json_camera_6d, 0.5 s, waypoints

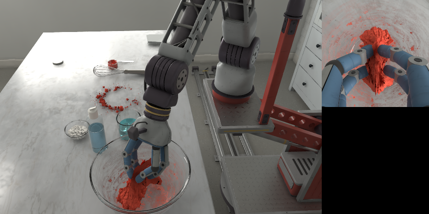R -49 162 685, -25 94 24, -84 -33 43, 3, tips 19 -8 146, 18 11 146, -18 20 145, -18 -16 145. Base. Camera 645, 0 -80 -61
{"arm": {"position": [-0.049, 0.162, 0.685], "rotation": [-0.485, 0.098, -0.869, -0.839, -0.333, 0.431], "gripper": 0.003, "thumb": [0.019, -0.008, 0.146], "index": [0.018, 0.011, 0.146], "middle": [-0.018, 0.020, 0.145], "ring": [-0.018, -0.016, 0.145]}, "base": [0.000, 0.000, 0.000]}

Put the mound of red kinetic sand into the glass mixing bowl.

{"arm": {"position": [-0.049, 0.192, 0.708], "rotation": [-0.485, 0.098, -0.869, -0.839, -0.333, 0.431], "gripper": 0.000, "thumb": [0.019, 0.003, 0.141], "index": [0.018, -0.004, 0.139], "middle": [-0.018, 0.009, 0.141], "ring": [-0.018, -0.006, 0.141]}, "base": [0.000, 0.000, 0.000]}
